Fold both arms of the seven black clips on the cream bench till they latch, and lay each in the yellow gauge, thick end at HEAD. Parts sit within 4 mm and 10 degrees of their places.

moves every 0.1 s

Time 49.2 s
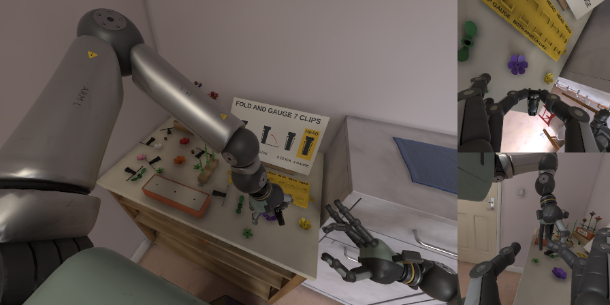C545 R560617292405489528530479593043t500469645i523600631m500530646r477600631e642568211 L538631325544588515589455501015t500518644i523423645m500485646r477423645e450523340 E523544

L528515537513523510500e535504498
L531515537512521514500
L536515537509515517500
L539513535506508518500
L540512531504504518500
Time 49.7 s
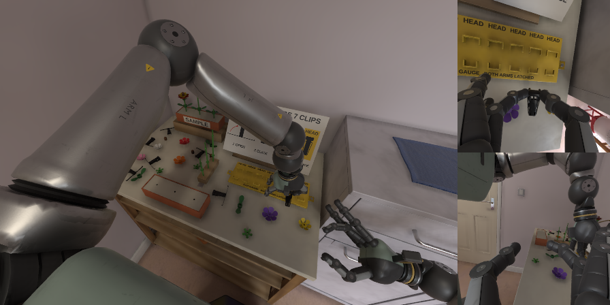C545 R559617292405489528530479593043t500469645i523600631m500530646r477600631e642568211 L556640345525595519592483465015t500518643i523423645m500485646r477423645e477526335 E523544

L538510527503501516500
L534508522503499513500
L530505517503499509500e547532474
L522503511502500505500t500481491m500531483e532532482
L511502505501500502500t500483493i500501500m500528486e517522490
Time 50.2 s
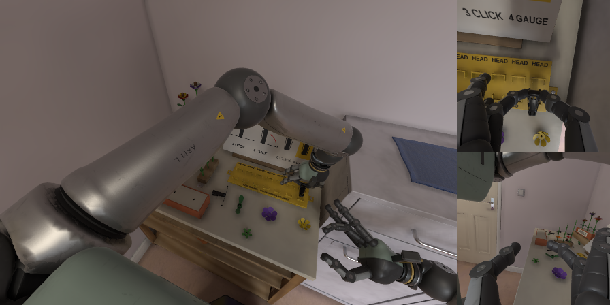C545 R559617292405489528530479593043t500469645i523600631m500530646r477600631e642568211 L573644357504597522593504464015t500518643i523423645m500485646r477423645e504540323 E523544

L504500502t500485494m500524489r500501500e508511495
L501499501t500491497m500515494e504508498
Le503507499
Li500499500m500516494
Lr500499500
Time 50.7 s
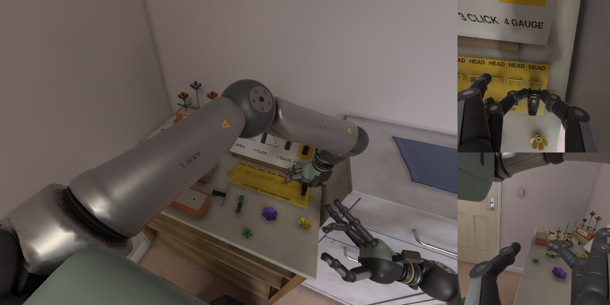C545 R559616292405489528530479593043t500469645i523600631m500530646r477600631e642568211 L575644357504597523593505464016t500518644i523424645m500485646r477424645e506543322 E523544

hold
hold
L499503501496500502500e508516495
L500508502492500504500
L500511500493500503500
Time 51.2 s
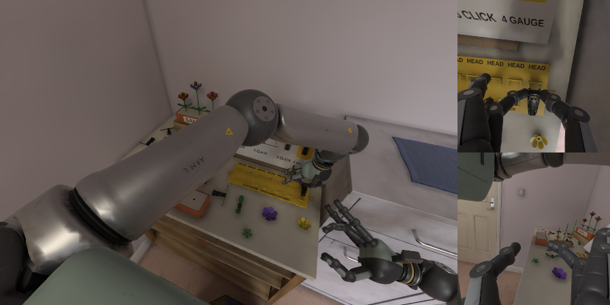C545 R559617292405489528530479593043t500469645i523600631m500530646r477600631e642568211 L576646358501599517593505463016t500518644i523423645m500485646r477423645e509548320 E523544

L500510499e509519492
L498509499e504516497
L497509499e503514498
L497507499e502512497
L498504499e503507497
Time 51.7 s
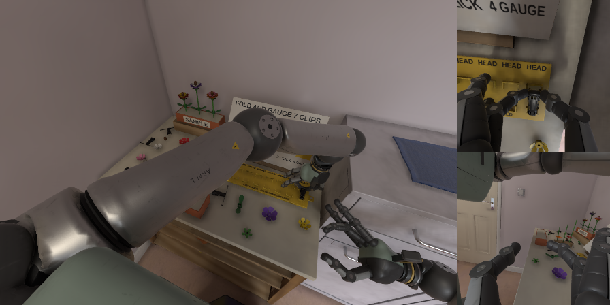C545 R559616292405489528530479593043t500469645i523600631m500530646r477600631e642567211 L576651358500599515593505463016t500518644i523423645m500485646r477423645e510555318 E523544

L498502498
L497501497
L497500497
L497500496m500515494
L497502496t500492497m500514494
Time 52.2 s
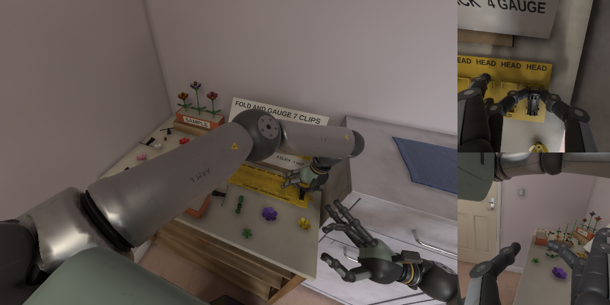C545 R559617292405489528530479593043t500469645i523600631m500530646r477600631e642568211 L576652357500599515593505463016t500518644i523423645m500485646r477423645e510555319 E523544

L497503496m500513495
L497503496t500493498m500512496
Lt500492497
Lm500512496
Lt500492497m500511496
Lt500493498m500510497
L499503497
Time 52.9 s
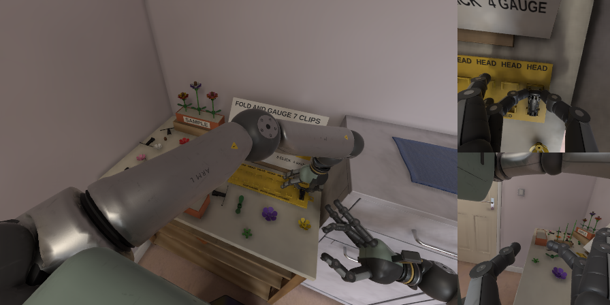C545 R559617292405489528530479593043t500469645i523600631m500530646r477600631e642568211 L576653358500599515593505463016t500519644i523423645m500485646r477423645e510555319 E523544

L500503498t500495498m500507498
L500501498t500498499m500503499
L499499498t500501500m500501500
L499499498m500500499
Lt500501500m500499500
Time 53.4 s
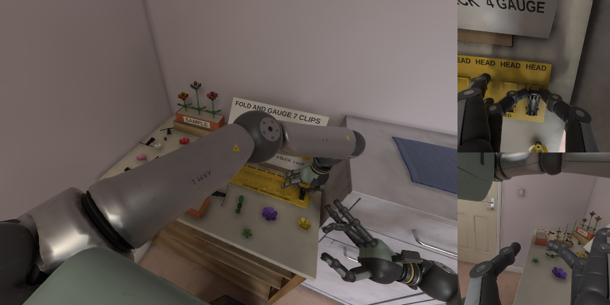C545 R559617292405489528530479593043t500469645i523600631m500530646r477600631e642568211 L576652357500599515593505463019t500521644i523423645m500484646r477423645e510556318 E523544

Lt500501500
Lt500503500m500498500
Lm500498500
Lt500501500m500498500
Li500493496m500497500r500493496
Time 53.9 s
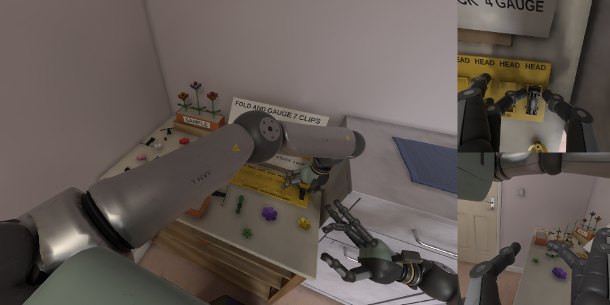C545 R559617292405489528530479593043t500469645i523600631m500530646r477600631e642568211 L576652357500599515593505463024t500523644i523423645m500481646r477423645e510556318 E523544

L498498499i500487493r500486493
L498495499i500484491r500484491
L498490499t500502500i500484490m500497500r500485490
L498479498i500488491r500490492
R498500500500501500500 L495471497500498499500i500491493m500497500r500491493e492486507
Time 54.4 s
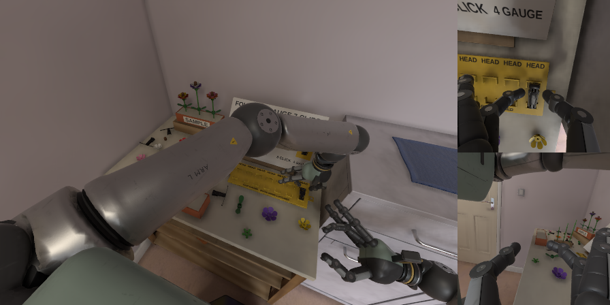C545 R559617292405489528530479593043t500469645i523600631m500530646r477600631e642568211 L576646357500599515593505463029t500524644i523403633m500478646r477403634e509552319 E523544

R494504506501506499500 L479474494500489498500t500503500i500494495m500497500r500493495e474486524
R488508513502511498500 L463482491501479496500e455485537
R482509519504519497500 L457488493501473494500e452482534
R479510522505526496500 L456493495500471493500e456483526
R480509522505530495500 L457495496499470495500r500498498e459491521
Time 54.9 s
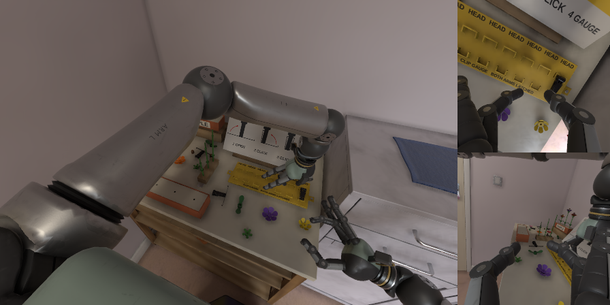C545 R552621302418491556556472578043t500469645i523600631m500530646r477600631e641572212 L557639354503599516600496506034t500527644i523398630m500475646r477399631e488542335 E523544

R481508521504531495500 L458496497498469496500r500498498e463491516
R481509522503531494500 L457498498497469497500e465492513
R480510522503531492500 L456499499497469498500e468492510
R481512520502530492500 L457501500497469499500e471495508
R482514517501530492500 L457502500497469500500e472498507
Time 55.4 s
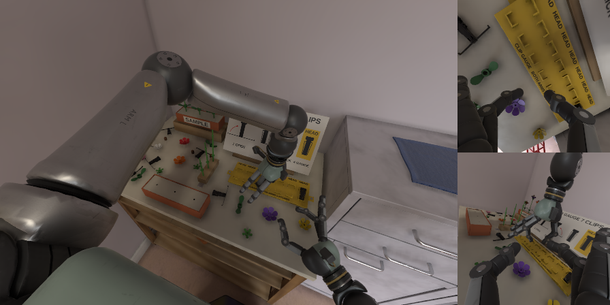C545 R544627315459495591584460535043t500468645i523600631m500530646r477600631e635592223 L534639353499599512579493561034t500527644i523398630m500475646r477399631e468538342 E523544

R486514512500525493500 L458502500496469501500e477494504
R492512506499518495500e468545507 L459503500496470503500e479496503
R496508502500512497500e477531497 L458505500496469505500e480502504
R498505500500507498500e486518494 L458507499497469506500e484500502
L460508499498469507500e489499501
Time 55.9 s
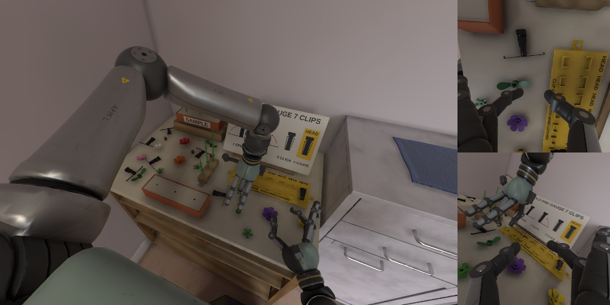C545 R542633317482497598587454514043t500468645i523600631m500530646r477600631e621613227 L512642353488599503533502594034t500527644i523398630m500475646r477399631e456537344 E523544

L462510499498470508500
L470511499498476507500
L479510498499483505500
L487507498500489503500
L493503498501495501500
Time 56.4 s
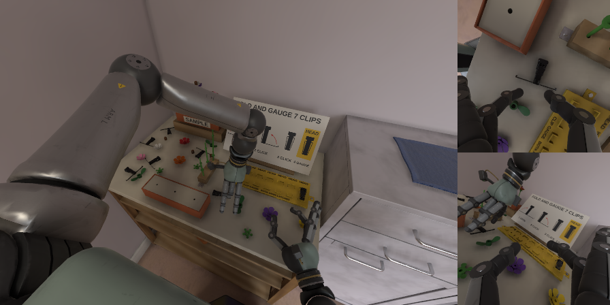C545 R542632317483497598587454514043t500468645i523600631m500530646r477600631e621613226 L500647352480598495499505600034t500527644i523398630m500475646r477399631e451540345 E523544

hold
L499500499
L499500500500500501500
hold
hold
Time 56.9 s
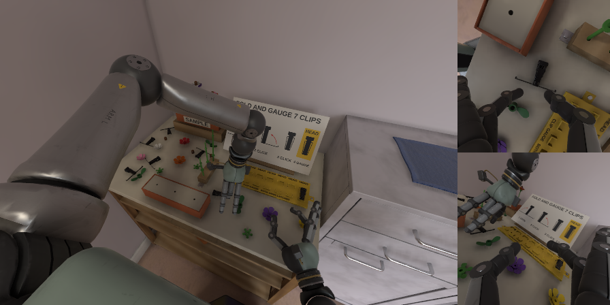C545 R542632317483497598587454514043t500468645i523600631m500530646r477600631e621613226 L499647353479598495498505600034t500527644i523398630m500475646r477399631e451541345 E523544

hold
hold
L500499499
L501499498
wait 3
R499500499 L490502501
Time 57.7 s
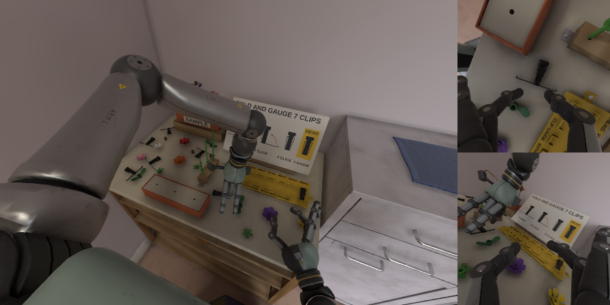C545 R541632317483497598587454514043t500468645i523600631m500530646r477600631e620613226 L499647352479598495498505600034t500527644i523398630m500475646r477399631e451541345 E523544

L482505503
L478507505499500499500
L478507505
L478506504
R500499499 L481506503t500499500m500501500r500498498
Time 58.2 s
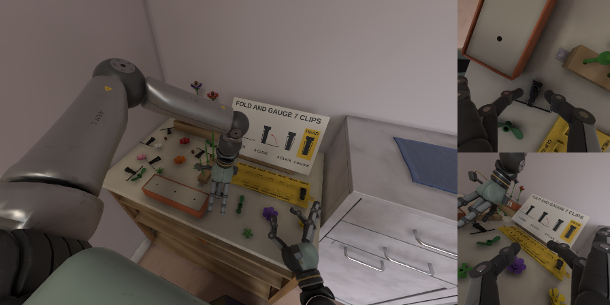C545 R541633317483497598587454514043t500468645i523600631m500530646r477600631e621613226 L488651355480598494498506600034t500527644i523398630m500475646r477399631e442542345 E523544

L488510502t500500501
L495512500t500494499i500502502m500510498r500499499
L498511499t500500501i500499499m500500501r500498498
L499508499t500497500m500502501
L499505499t500496500i500499499m500503501
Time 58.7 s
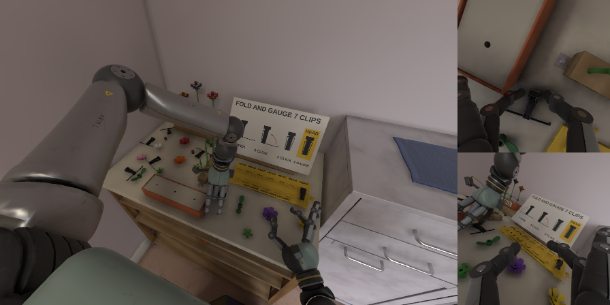C545 R542632318483497598587454514043t500468645i523600631m500530646r477600631e621613227 L486656356480598495498505600027t500523644i523398629m500478647r477400632e440545345 E523544

L499505498
Lt500496501
hold
Lt500497501
L499504496t500494498i500502502m500512496r500498498
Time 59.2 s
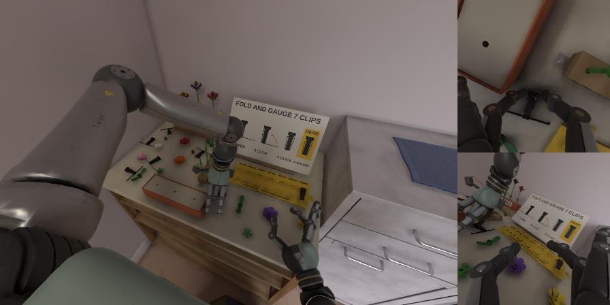C545 R542633318483497598587454514043t500468645i523600631m500530646r477600631e621613227 L486656356480598496498504600021t500521645i523397629m500482647r477400632e440545345 E523544

L500499496t500487495i500506505m500523490r500501501e503497500
L500492497t500479491m500531484r500504504
L501479499t500480491i500506505m500527485r500506505
L504471500500502499500t500486495i500506505m500518492r500507505
L518476499502511495500t500491497i500506505m500513495r500507505
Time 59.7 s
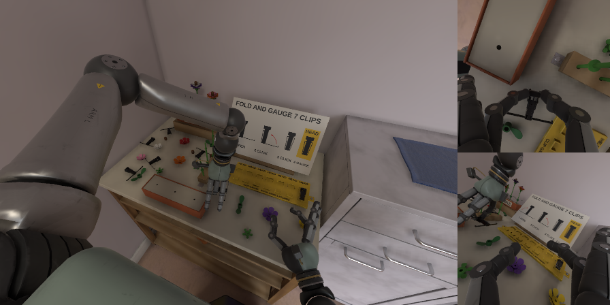C545 R542632317483497598587454514043t500468645i523600631m500530646r477600631e621613226 L487647356481598496501505600016t500520644i523405636m500486645r477407637e439540344 E523544

L531486499504522490500i500507505
L539489495506528489500r500505503
L542488490507528489500t500489496m500516493e509489498
L542486485508527490500t500487495i500503502m500519492r500503502
L543485482509527490500t500484493i500503502m500523489r500504502
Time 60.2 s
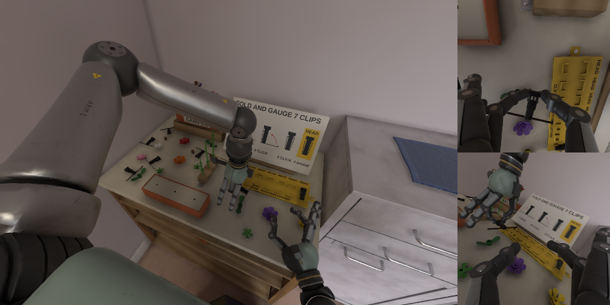C545 R541632317483497598587454514043t500468645i523600631m500530646r477600631e621613226 L510641351502599513549488586017t500520644i523412640m500486646r477413641e442534343 E523544

L541485481510526491500t500482492m500526487
L541484480511527492500t500480491m500529484r500502501
L540482478513526492500t500478490m500532482r500502501
L537481478513524492500r500503501e517488496
L530483480511520494500t500479491m500530484r500503501
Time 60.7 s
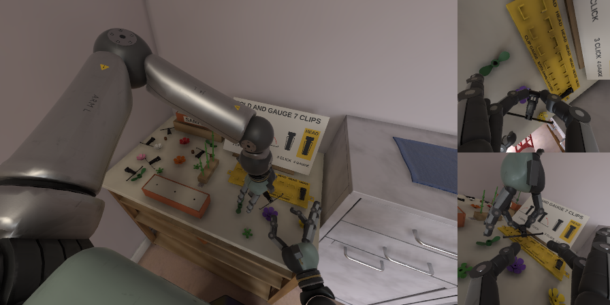C545 R542633318483497598587454514043t500468645i523600631m500530646r477600631e620613226 L531632341525593528579464550016t500519644i523414642m500486646r477419644e451530342 E523544

L520486485508515496500m500532483r500503501
L511491491505509497500m500530484r500504501
L504495495503504498500t500486494i500501500m500522490r500505502
L501497498501502499500t500490497m500515495
Li500501500r500501501
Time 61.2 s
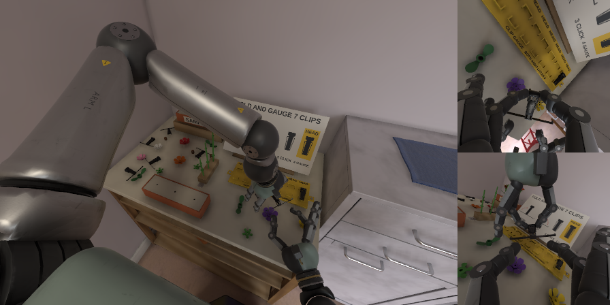C545 R542633318483497598587454514043t500468645i523600631m500530646r477600631e620613226 L536629338532590531583458537017t500519644i523415642m500485646r477424646e454527341 E523544

Li500503502
L499500499i500504502r500499500
hold
Li500501500m500516493
R499499500t500498500m500502500 Li500501500
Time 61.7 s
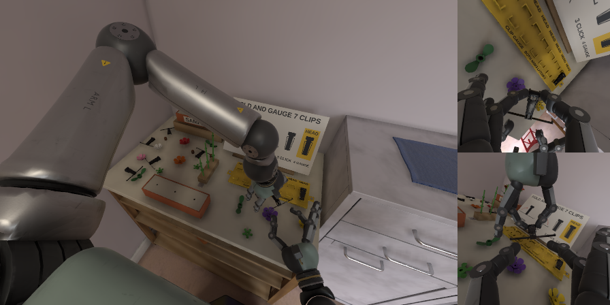C545 R541633318483497598587454514043t500468645i523600631m500530646r477600631e620613226 L536629337532590530583458537017t500519644i523419644m500485646r477423646e453527341 E523544

R500498506499497500500t500496500m500504500 L499499499501500500500i500502501
R500497512499495501500m500504500
R499498514500496501500 Li500503501
R496498514t500499500m500501500
R495498513
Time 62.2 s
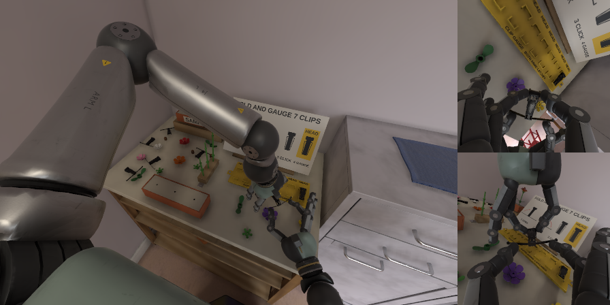C545 R540632324477498597587455519050t500465645i523600631m500533646r477600631e622610230 L536629337532590531583458537017t500520644i523422645m500485646r477423646e454527341 E523544

R496498511t500502500i500502498m500498500r500502498
R496499510t500505500m500495500
R497498509t500509500m500492500
R497498508t500502500m500497500 Lt500488496m500517493r500499499
R498499507t500504499i500501499m500494499r500501499 Lt500486494m500521490
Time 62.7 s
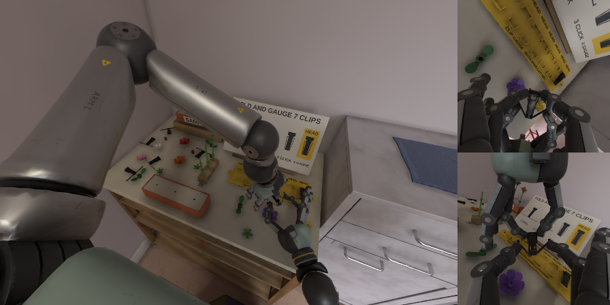C545 R539632329477498597587455519041t500470645i523599632m500529647r477599632e621611233 L536629338532590531583458537016t500519644i523423645m500485646r477423645e454527341 E523544

R498499506i500500499r500500499 Lt500483493m500524488
R497499505t500506499i500499500m500491498r500499500 Lt500481492m500528486
R497499504 Lt500480491m500531483
R498499502t500505499i500501499m500494499r500501499 Lt500477489m500534480
R499499501t500505500
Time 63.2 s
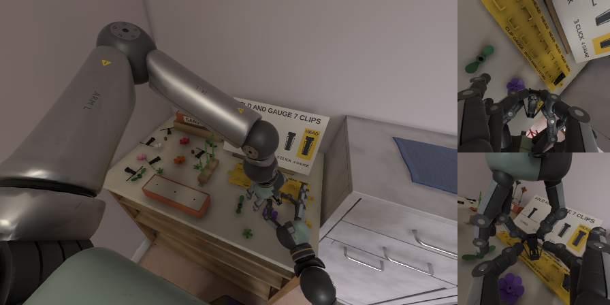C545 R539631331477498597587455519031t500474644i523594636m500523645r477594636e620611235 L536629338532590531583458537015t500518644i523423645m500486646r477422645e454527341 E523544

R499499501t500505499m500495499 Lm500533481
Rt500506499i500503498m500493499r500503498
Rt500506499i500502498m500492499r500502498
Rt500507499i500501499m500491499r500501499
R499499500t500508498m500491498 Lt500480491m500531483r500501501
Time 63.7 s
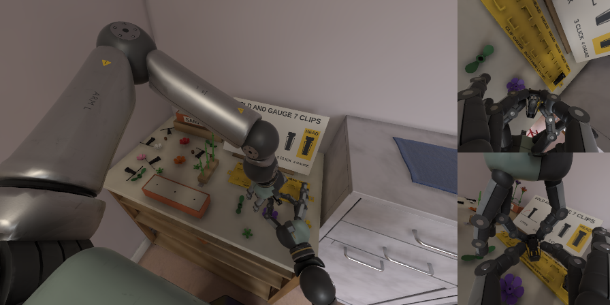C545 R538631331477498597587455519021t500479644i523595635m500518645r477595636e620611235 L536629337532590531583458537015t500518644i523423645m500486646r477422645e454527341 E523544

Rt500509498i500496503m500490497r500496503 Lt500486495i500502501m500522490r500502501
Rt500510498i500495504m500489497r500495504 Lt500491497m500515494
Rt500510497i500495504m500487496r500495504 Li500501501
Rt500510497i500497502m500486496r500497502
Rt500508498i500499500m500489497r500499500 Li500499500r500499500
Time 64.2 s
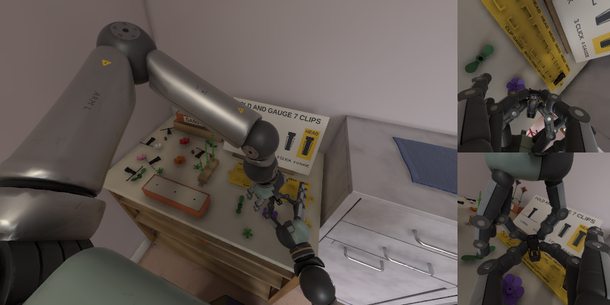C545 R538631332477498597587455519015t500482643i523589640m500515645r477589640e620611235 L536629337532590531583458537016t500519644i523423646m500485646r477424646e454527341 E523544

R500499499t500502499i500501499m500496499r500501499 Li500499499
R500499498t500499500m500501500
hold
R500500497t500499500m500501500e501498503
R500500495m500501499 L499499501
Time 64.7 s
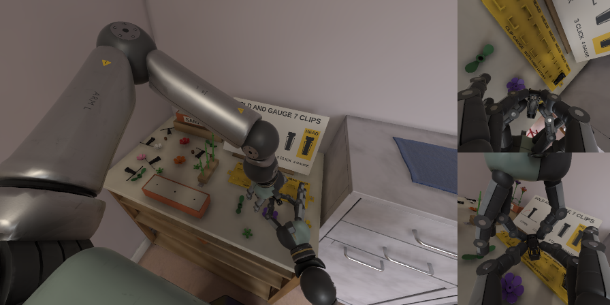C545 R539631331477498597587455519019t500480644i523587641m500517645r477587641e620611235 L536629337532590531583458537016t500519644i523423645m500485646r477423646e454527341 E523544

R501500491t500497500m500503500 L500500504500501501500
R503500485t500493500i500508494m500508500r500508494 L506503509501504504500
R504500479t500490501i500507495m500511501r500507495 L512507515503509508500
R505502473500503499500t500491501i500512491m500510501r500512491 L517510522505514512500
R503503471501505499500i500511491r500511491 L518511528506517515500t500489496m500517493
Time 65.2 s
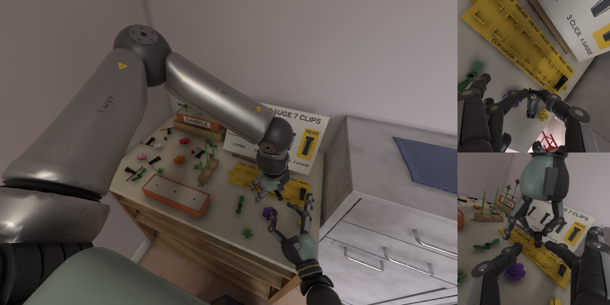C545 R541632320480498598587454517038t500471645i523594637m500527646r477594637e622611229 L542632346524592531593469521016t500519644i523423645m500485646r477423646e461528341 E523544

R501502481501504499500i500508494r500508494 L517512532505518516500t500486495m500521491e536501492
R500500493t500498500 L516512532504519516500t500484493m500524488
Ri500504497r500504497 L518514531504519516500t500481492m500527486
Ri500504497r500504497 L518516528503518516500t500479490m500530483
Rt500499500i500504496r500504496 L517514520502515512500t500477489m500534481
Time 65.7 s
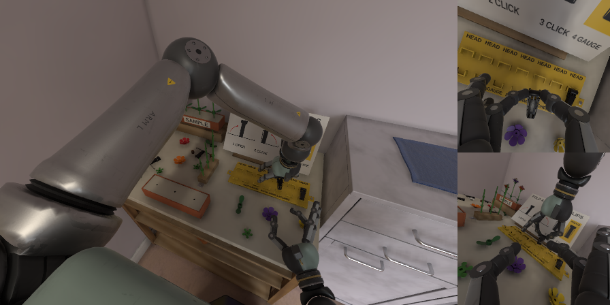C545 R541633317482498598587453514042t500469645i523600632m500529646r477600632e620613226 L551640363506594532599498486015t500518644i523423645m500486646r477423646e481531335 E523544

L515510512501511508500
Ri500503497r500503497 L509507506501506505500
L504504502t500483493i500501501m500527487r500501500
L501501500t500489496i500502501m500518492r500502501
Lt500491497m500515494r500501500
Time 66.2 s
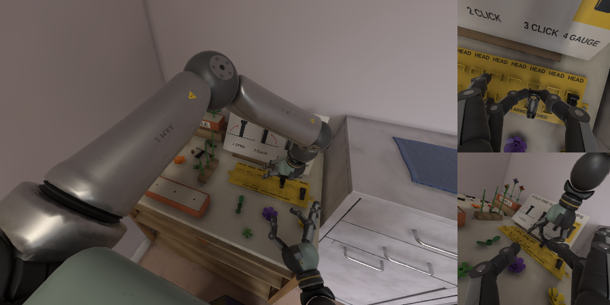C545 R541633317482498598587453514043t500469645i523600632m500529646r477600632e620613226 L555643366503594533597505478016t500519644i523423646m500485646r477424646e490535332 E523544

L499499500i500501500
Ri500504496r500504496 Li500499500r500499499
hold
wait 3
L498499500
hold
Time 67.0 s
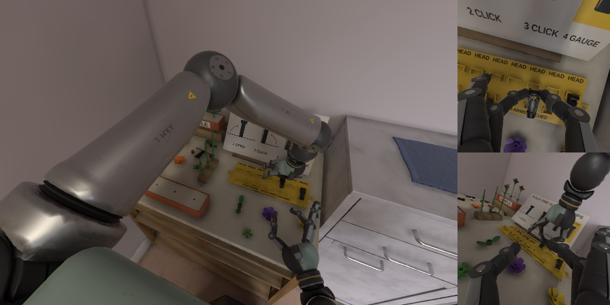C545 R541633317482498598587453514043t500469645i523600632m500529646r477600632e620613226 L555643366503594533598505478016t500519644i523423646m500485646r477423645e490535332 E523544

hold
hold
L498504502497505501500
L497509504495508502500
L497511503496506502500e497515505
L498512501e500517504
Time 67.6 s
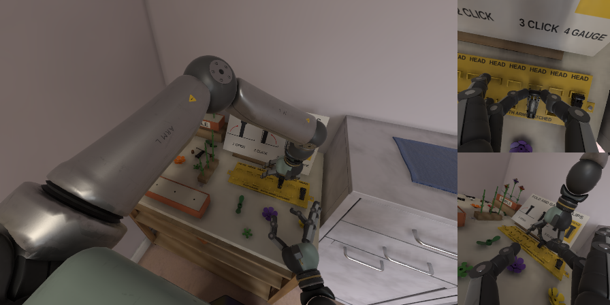C545 R541633317482498598587453515043t500469645i523600632m500529646r477600632e620613226 L555647367503596528595505470016t500519644i523423646m500485646r477423645e489538333 E523544

L498512500e501513502
L499510499
L499508498
L499505499
L498502499
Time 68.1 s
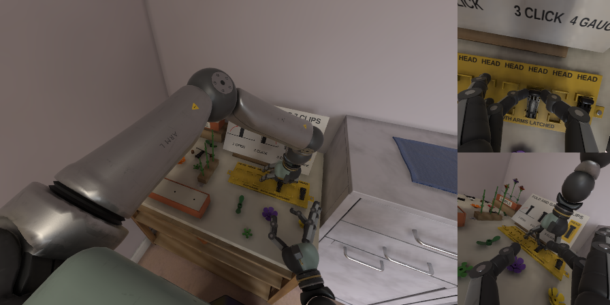C545 R541633317482498598587453514043t500469645i523600632m500529646r477600632e620613226 L555652367503596528595506470016t500519644i523423646m500485646r477423645e490543334 E523544

L498500497
L498500496
L498501497t500492497m500513495
L498502498t500494498m500510497
L498503498
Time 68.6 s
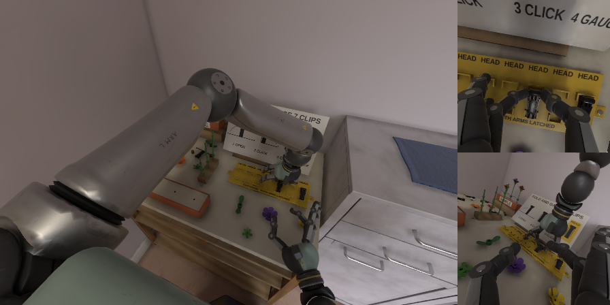C545 R541633317482498598587453514043t500469645i523600632m500529646r477600632e620613226 L554653366503596528595506470016t500519644i523423646m500485646r477423645e490543334 E523544

hold
Lm500509497
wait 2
L498501498t500497499m500505499
L499499498t500501500m500500501
Lm500499500
